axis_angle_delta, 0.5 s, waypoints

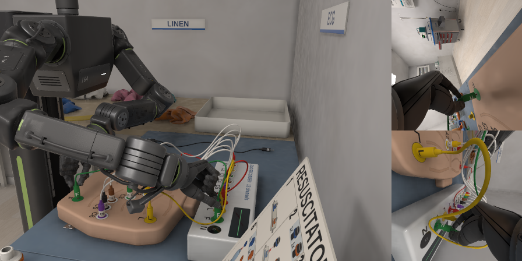R 577 -376 102, 74 14 -66, -17 99 2, 1, tips 13 29 104, 13 49 105, 6 36 63, -8 33 55, -18 32 50. L 236 -331 84, 37 -68 -63, 87 49 -2, 1, tips 12 -29 104, 13 -49 105, 6 -36 62, -9 -34 56, -18 -33 50. Base. Camera 661 -945 431, -20 93 -30, 98 22 0

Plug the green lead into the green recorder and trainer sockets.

right position: 0.1 0.0 -0.2; gripper: 0.0; thumb: 0.1 0.7 -0.3; index: 0.1 -0.8 -0.3; middle: 0.0 0.0 -0.3; ring: 0.0 0.0 -0.2; little: 0.0 0.0 -0.2
left position: 0.1 0.0 -0.2; gripper: 0.0; thumb: 0.3 -1.6 -0.6; index: 0.3 1.6 -0.7; middle: 0.0 0.0 -0.3; ring: 0.0 0.0 -0.2; little: 0.0 0.0 -0.2
base: 0.0 0.0 0.0
